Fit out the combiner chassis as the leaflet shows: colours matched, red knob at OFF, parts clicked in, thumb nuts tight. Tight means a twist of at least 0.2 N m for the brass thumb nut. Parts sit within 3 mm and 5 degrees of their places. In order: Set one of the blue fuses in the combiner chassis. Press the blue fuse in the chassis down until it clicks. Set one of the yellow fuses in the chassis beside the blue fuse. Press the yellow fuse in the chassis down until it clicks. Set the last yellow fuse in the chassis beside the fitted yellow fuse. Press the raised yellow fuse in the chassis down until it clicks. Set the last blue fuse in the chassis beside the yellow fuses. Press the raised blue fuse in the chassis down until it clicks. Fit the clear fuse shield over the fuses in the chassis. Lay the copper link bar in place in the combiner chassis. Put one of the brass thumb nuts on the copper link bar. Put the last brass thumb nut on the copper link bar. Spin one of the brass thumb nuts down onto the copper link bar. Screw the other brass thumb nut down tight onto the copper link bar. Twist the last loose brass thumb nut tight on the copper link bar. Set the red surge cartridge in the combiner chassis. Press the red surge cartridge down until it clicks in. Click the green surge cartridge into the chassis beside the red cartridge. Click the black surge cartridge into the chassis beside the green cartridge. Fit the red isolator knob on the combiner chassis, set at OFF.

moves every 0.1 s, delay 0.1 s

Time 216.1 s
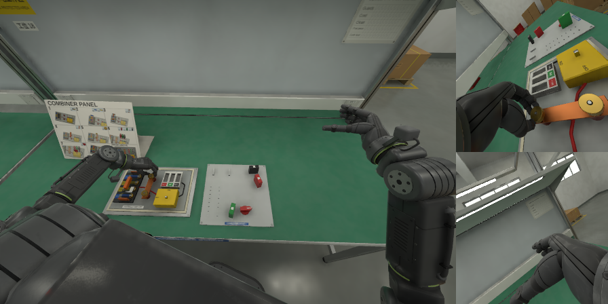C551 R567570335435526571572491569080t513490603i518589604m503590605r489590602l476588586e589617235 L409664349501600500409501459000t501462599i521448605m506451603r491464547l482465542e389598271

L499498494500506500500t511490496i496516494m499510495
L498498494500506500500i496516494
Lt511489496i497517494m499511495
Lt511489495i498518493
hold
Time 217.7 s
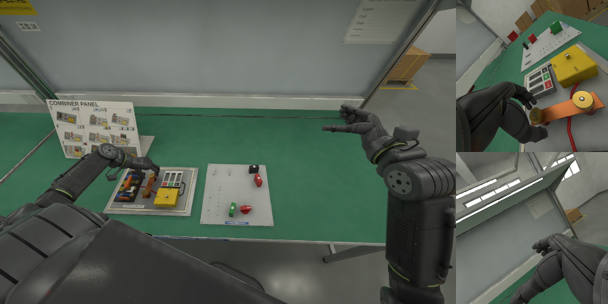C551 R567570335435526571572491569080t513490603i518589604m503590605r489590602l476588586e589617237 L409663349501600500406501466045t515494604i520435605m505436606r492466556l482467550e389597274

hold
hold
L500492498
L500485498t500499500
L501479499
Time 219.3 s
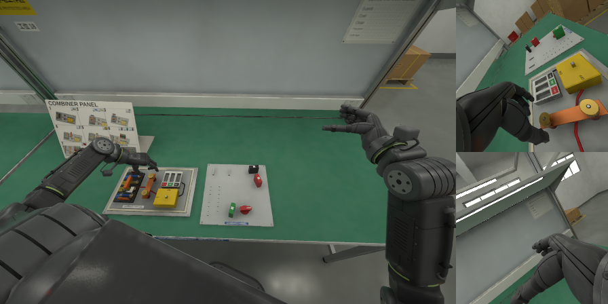C551 R567570335435526571572491569080t513490603i518589604m503590605r489590602l476588586e589617237 L409655349501600500406501466052t513503605i516417606m504461579r492466556l482467550e386594272

Lm501501486
Lm500501493
Lm500500496
hold
L504497498500500501500t500496501i500509501
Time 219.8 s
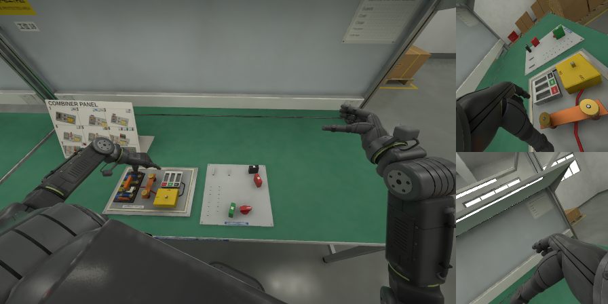C551 R567570335435526571572491569080t513490603i518589604m503590605r489590602l476588586e589617237 L409655349501600500406501466061t512510603i513411604m505463563r492466556l482467550e386594272

L513495498500498502500t500491501i500510501
L526492498500496505500i500508501
L541490498500493507500t500494500i500505500
L553487497500491508500t500495500
L561485497501489509500i500505500r500500499
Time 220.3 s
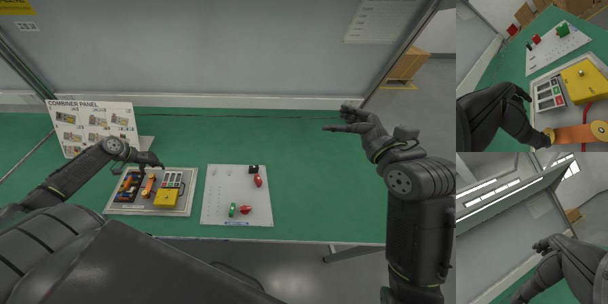C551 R567570335435526571572491569080t513490603i518589604m503590605r489590602l476588586e589617237 L421652349492600499409493460044t513500604i513424605m505463562r492466556l482467550e385592272

L565485496502488508500t500497500i500501500
L567488496504486506500
L566490496506484504500
L564492496508481501500
L562494497509480499500
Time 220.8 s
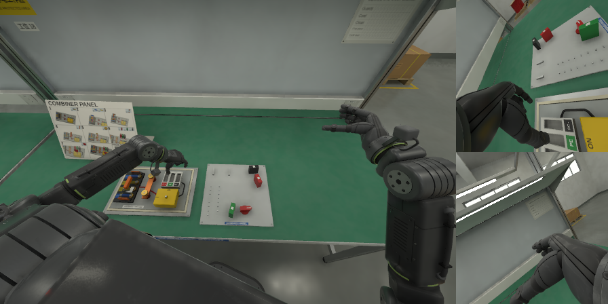C551 R567570335435526571572491569080t513490603i518589604m503590605r489590602l476588586e588617237 L448648347482598502421487440041t513497604i513425605m505463562r492466555l482467550e390597277

L558496497510480497500
L555498497510480496500
L554498497511480495500
L553499496511480494500
L553499496510480494500
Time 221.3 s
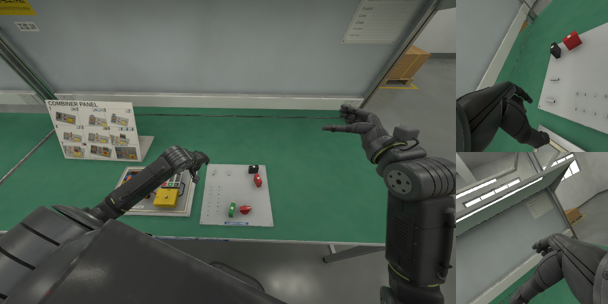C551 R567570335435526571572491569080t513490603i518589604m503590605r489590602l476588586e588617237 L473647347486598512443502418041t513497604i513425605m505463562r492466555l482467550e409616275

L552499496509480494500
L551499497509480493500
L549500497509481492500
L547501496508482490500
L545502496508482489500
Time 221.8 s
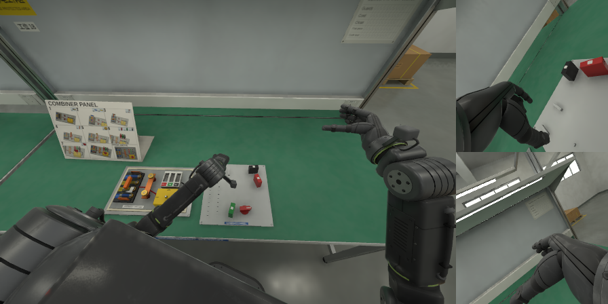C551 R567570335435526571572491569080t513490603i518589604m503590605r489590602l476588586e588617237 L495647346492598521471518406041t513497604i513425605m505463562r492466555l482467550e434628270

L542503496507482488500
L540503497506482487500
L538504497505483486500
L537504497504484485500e537500490
L536504497504484484500e528498500
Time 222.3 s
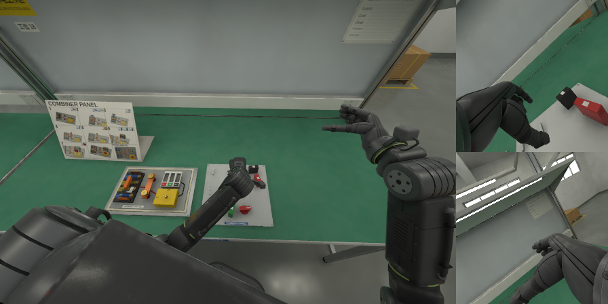C551 R567570335435526571572491569080t513490603i518589604m503590605r489590602l476588586e588617237 L514649346505596528503528404041t513497604i513425605m505463562r492466555l482467550e455631263

L536504497503484483500e522497510
L535504498502484484500e519495516
L532506498501486486500e517494519
L526507498500488490500e515494519
L518510499498492495500e512494518
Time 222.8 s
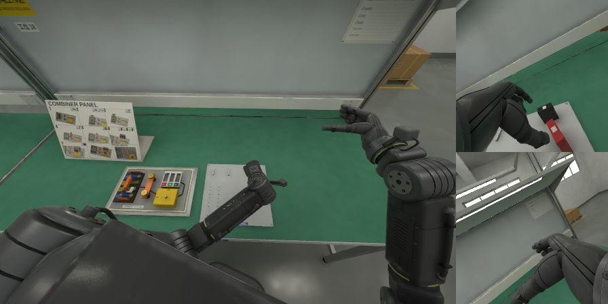C551 R567570335435526571572491569080t513490603i518589604m503590605r489590602l476588586e588617237 L529651345519592534530528409041t513497604i513425605m505463562r492466555l482467550e463629269

L509512499496495501500e509495516
L503512500496498504500e506496513
L500508500497500504500
hold
hold
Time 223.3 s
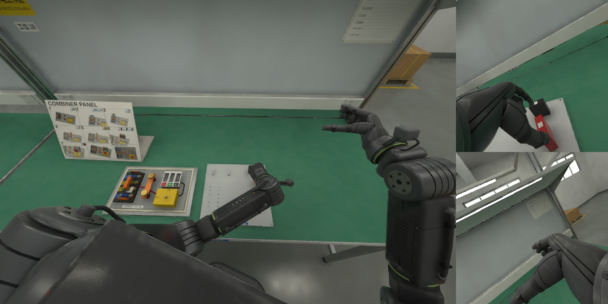C551 R567570335435525571572491569080t513490603i518589604m503590605r489590602l476588586e588617237 L532655345515594531534525409041t513497604i513425605m505463562r492466555l482467550e466627274

L498499499
hold
L499502499499500500500
L499507500498501503500e501498506
L499513500497501505500e501497509
L498519500497501505500e500497511
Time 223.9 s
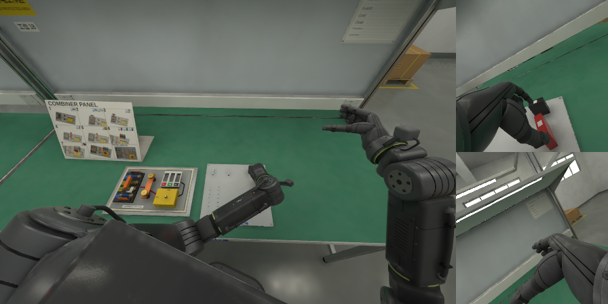C551 R567570335434525571572491569080t513490603i518589604m503590605r489590602l476588586e588617237 L532657345513595529532524408041t513497604i513425605m505463562r492466555l482467550e466627275

L499522499497501503500e499497509
L499521499e498497508
L499518499t500496500i500506500e499498506
L498512500
L498506501t500496500i500506500
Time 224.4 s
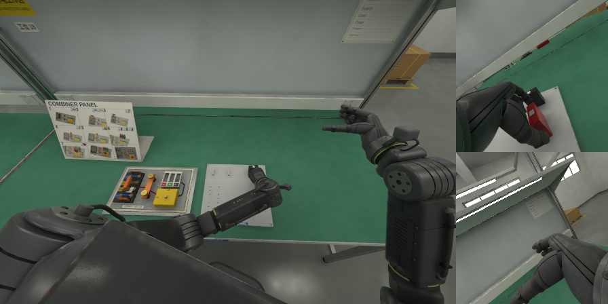C551 R567570335435525571572491569080t513490603i518589604m503590605r489590602l476588586e588617237 L532666345510596526530522407037t513495604i513428605m505463562r492466555l482467550e466626278

Lt500496500i500506500
Li500505500
Lt500496500i500505500
Lt500496500i500499500
Lt500494500i500506500
Lt501486499i501514498m500500497r500500498l500500498
Lt501479497i502523495
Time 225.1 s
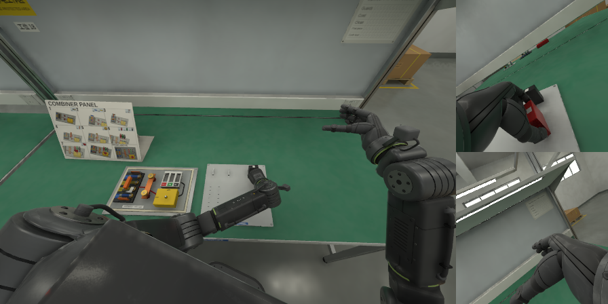C551 R567570335434525571572491569080t513490603i518589604m503590605r489590602l476588586e588617237 L532667345510596526530522407028t512490605i512434605m505463562r492466555l482467550e466626278

Lm500500497r500500497l501500498
Lt501477495i503522494m500500497l501499498
Lr500500498
L499500500m500500497r500500498l500500498
L498500501
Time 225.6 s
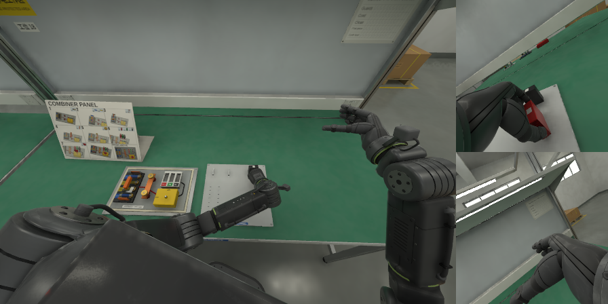C551 R567570335434525571572491569080t513490603i518589604m503590605r489590602l476588586e588617237 L532667345510596526530522407027t512489604i513436605m505463557r492466551l483466546e466626278

Lm500500498r500500498l500500498
Lm500500498r500500498
L498500500
Lm500499498r499499498l500499498
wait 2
L498493499
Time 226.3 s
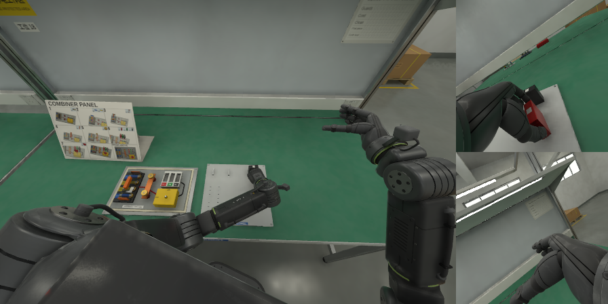C551 R567570335434525571572491569080t513490603i518589604m503590605r489590602l476588586e588617237 L531667346510596526530522407027t513489604i513436605m505462553r491465547l482465543e465626279

L497484499r500499499e500501496
L487476500502501501500e494505488
L474473500505502503500e487508479
L458474500507502505500e477511471
L445475500509503507500e466510473
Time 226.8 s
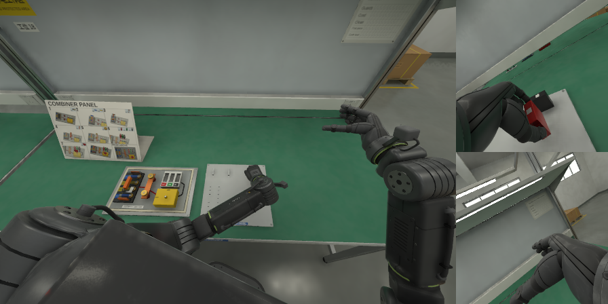C551 R567570335434525571571491569080t513490603i518589604m503590605r489590602l476588586e588617237 L524658346508595530528526408027t512489604i513437605m505462553r491465547l482465543e461629272

L437479501508503508500e455507481
L434482502506504509500e447503490
L434486502502504509500e449500491
L434489502498505509500e458499482
L434491502495505509500e470499474
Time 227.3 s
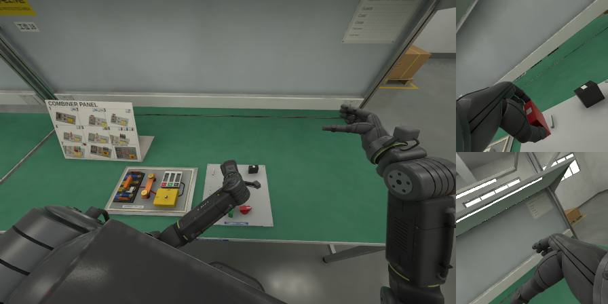C551 R567570335434526571571491569080t513490603i518589604m503590605r489590602l476588586e588617237 L496651347499594535518535408027t512489604i513437605m505462553r491465547l482465543e440630265

L433494502492505510500e479499471
L433496502491504509500e480497477
L432498503491505508500e470493488
L432499503491505506500e457488496
L431500503492506503500e447482498
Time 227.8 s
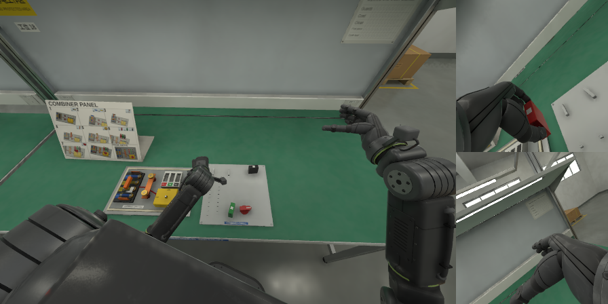C551 R567570335434525571571491569080t513490603i518589604m503590605r489590602l476588586e588617237 L466649348489597523507524403027t512489604i513437605m505462553r491465547l482465543e427628256

L431502502494506498500e443476493
L432503502497506493500e441470487
L435504501499506488500e444465483
L439505501501506485500
L446505501503506484500
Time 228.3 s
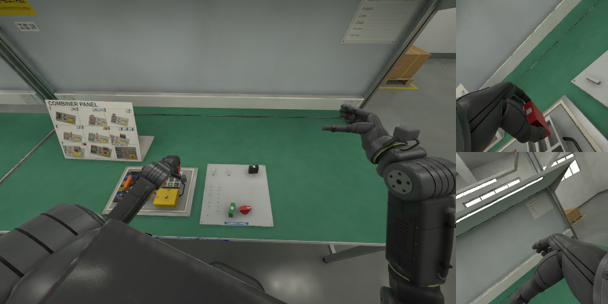C551 R567570335434525571571491569080t513490603i518589604m503590605r489590602l476588586e588617237 L438652349503598518499518402027t512489604i513437605m505462553r491465547l482465543e402615251

L454507500503505486500
L468509500503503490500
L482512499502501494500
L493510499
hold
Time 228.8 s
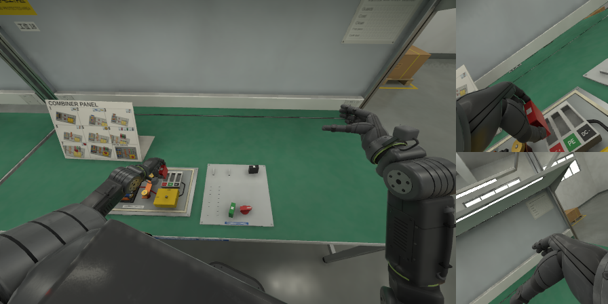C551 R567570335435526571571491569080t513490603i518589604m503590605r489590602l476588586e589617237 L425656350518596521497522403027t512489604i513437605m505462553r491465547l482465543e393605248

hold
hold
hold
Lt503477496r500499500
L501499499
L502499499
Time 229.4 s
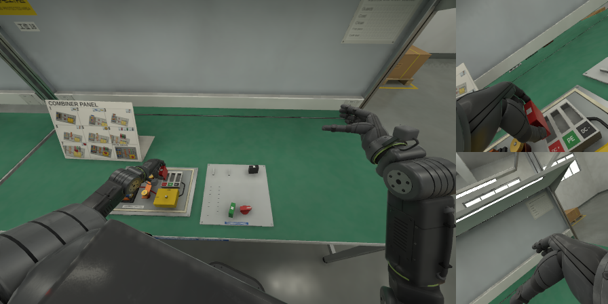C551 R567570335435526571572491569080t513490603i518589604m503590605r489590602l476588586e588617237 L425656350518596521498522402027t513489605i513437605m505462553r492464547l482465543e393605248

hold
hold
hold
L501503498498500500500
L502506498497501501500
L502509499497501501500
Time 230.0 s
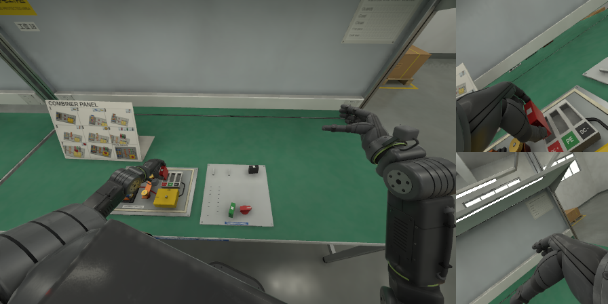C551 R567570335435526571572491569080t513490603i518589604m503590605r489590602l476588586e588617237 L425657349518596520498521402028t513489605i513437605m505462553r492464547l482465543e393606248

L501509499
L501508499
L500507498
L500505498
L500506498
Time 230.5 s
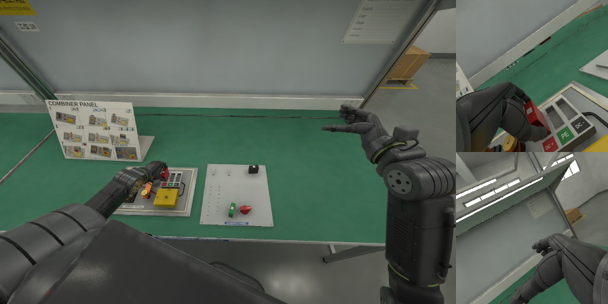C551 R567570335435526571572491569080t513490603i518589604m503590605r489590602l476588586e588617237 L426661350517597518496519402027t513489605i513437605m505462553r492464547l482465543e393606250

L500505499
hold
hold
hold
hold
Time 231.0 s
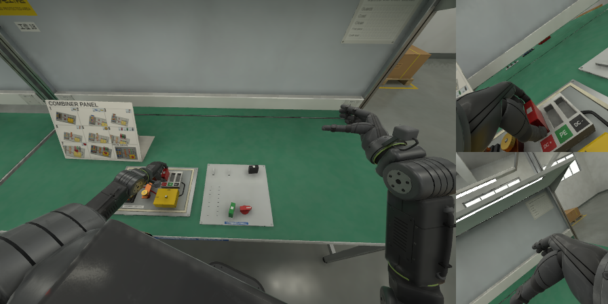C551 R567570335435526571572491569080t513490603i518589604m503590605r489590602l476588586e588617237 L426662350517597518496519402027t513489605i513436605m505462553r492464547l482465543e394607250

L500500499
L500499499t501483497i502516497
L500498499t500494499i500506499
Lt500501500i500499500
Lt500501500i500499500
L500497498t500501500i500498500
L500492498t500502500i500498500
L500486499499500502500t500505500i500494500m500500501r500501501l500500501
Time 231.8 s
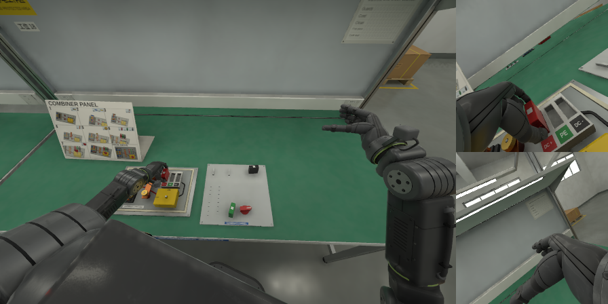C551 R567570335435526571572491569080t513490603i518589604m503590605r489590602l476588586e588617237 L426661349517597518497519402031t513491604i513434605m505462553r492464547l482465543e393606249

L500483499498500506500t500504500i500493500m500501504l501502502
L501483498497500510500t500502500i500495500m500502506r500502505l500502504
L501485498497500512500m500501506r500501504l500501503
L500487498498499511500m500500505
L500491499499499508500r500500502l500500501
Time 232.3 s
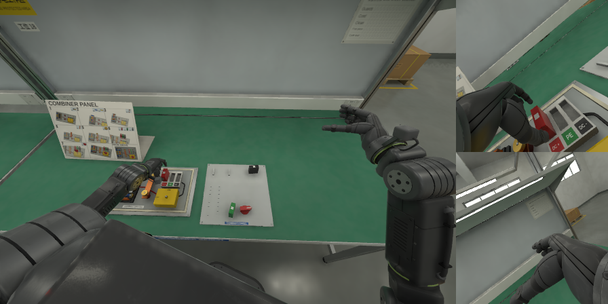C551 R567570335435526571572491569080t513490603i518589604m503590605r489590602l476588586e588617237 L425655349508599515495515401037t513495605i513427605m505464559r492466551l482467546e393606250

Lm500500502l500500501
Lr500500502
Lr500500502l501500501
Ll501500501
Lt500498500i500504500r500500502l501500502
Lt500492500i500509500l500500502
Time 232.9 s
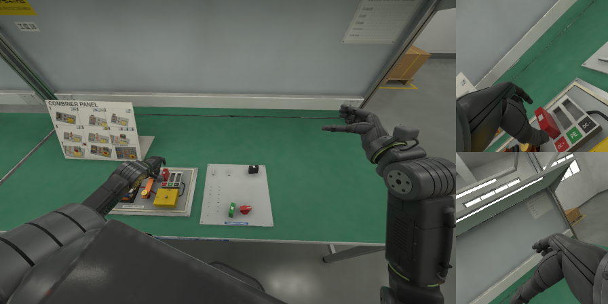C551 R567570335435526571572491569080t513490603i518589604m503590605r489590602l476588586e588617237 L425653349501599514495514401037t513495605i513427605m505464562r492466554l482467548e393606251

L500498499t500488500i500513500
L500499499t500489500i500512500
L500500498t499490500i500512500
L500501498t500491500i500505500
L500501499t500491500i500505500
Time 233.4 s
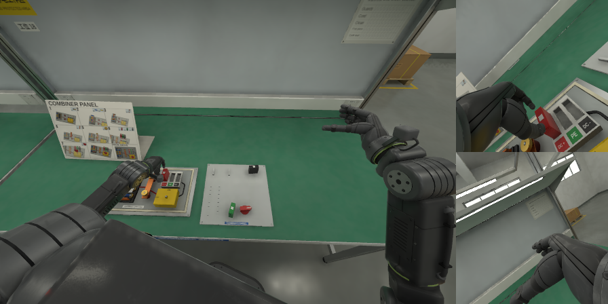C551 R567570335435526571572491569080t513490603i518589604m503590605r489590602l476588586e588617237 L425653349501599514495514401015t513481605i513444605m505464562r492466556l482467550e393606251

L500501499t501497499i501506499
L501501499t500499500i500502500
L501502499t500498499i500502499
L501502499t500489497i501508497m500500499r500500498l500500499
L500503499t499500500i500499500m500500501r500501500l501500500
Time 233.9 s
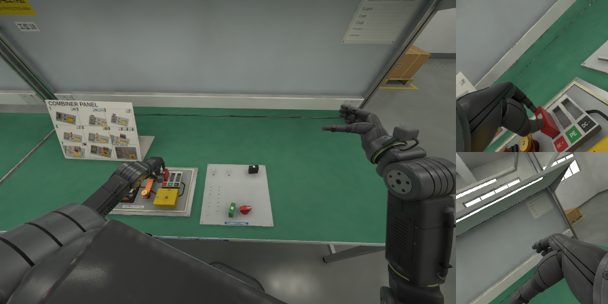C551 R567570335435526571572491569080t513490603i518589604m503590605r489590602l476588586e588617237 L425654349501599514495514401006t513474604i513449605m505464562r492466556l482467550e394607251

L500505498t500496499i500504499m500500499r500500499l500500499
L500507499t501490497i502510497m500500497r500500498l500500498
L500509499t500501501i500499501m500499500r500500501l500500501
L500511500t499506502i498492502m500500502l500500501
L499512501t499510503i498492502m500500502
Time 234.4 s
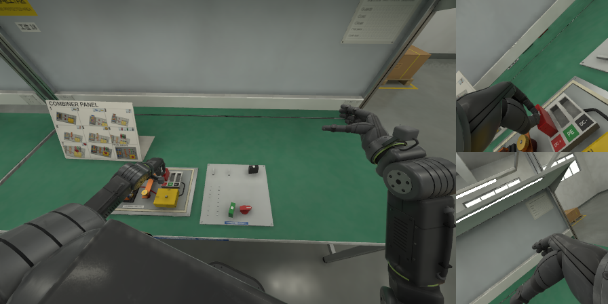C551 R567570335434525571572490569080t513490603i518589604m503590605r489590602l476588586e588617238 L425656350501599514495514401000t513466602i514454604m505463561r492466555l482467549e394608252

L499513501499500500500t499512504
Lt499514505
Lt499516505
Lt499518505
Lt499519505
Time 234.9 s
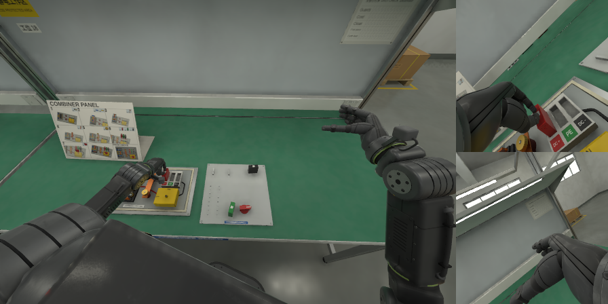C551 R567570336434525571572490569080t513490603i518589604m503590605r489590602l476588586e588617238 L425656350501599514494515401000t513465602i513448605m505463562r492467556l482467550e394608253

L498512501t499521505
L498508501t499522504
L497503500t499522504
L497499500t500523503
L498497499t499522502
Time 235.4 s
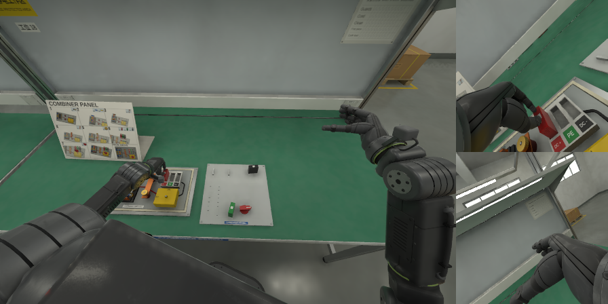C551 R567570335434525571572491569080t513490603i518589604m503590605r489590602l476588586e588617237 L425655350501599514494514401003t513471604i513448605m505463562r492467556l482467550e394607252

L499500498
L500504497t499513501
L500507497t499503500
L500508499t500494500
L500511500t500502500i500501500
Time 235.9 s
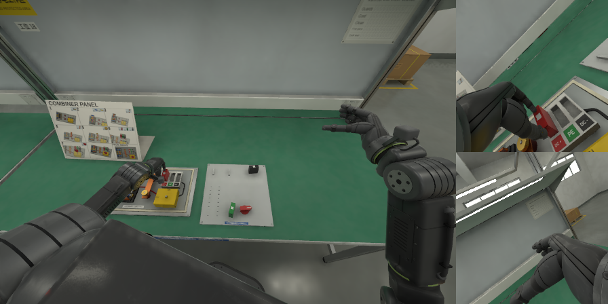C551 R567570335435525571572490569080t513490603i518589604m503590605r489590602l476588586e588617237 L425656349501599514494514401021t512490606i513448605m505463562r492467556l482467550e394607251

L500514500t501507499i501507498m500500499r500500498l501500499
L499514499t501506500m500500498l501500498
Lt501502500i502509498m500500497r500500498
Lt500498500i501510498r500500498l500500498
Lt500496500i502511497m500500497r500500498
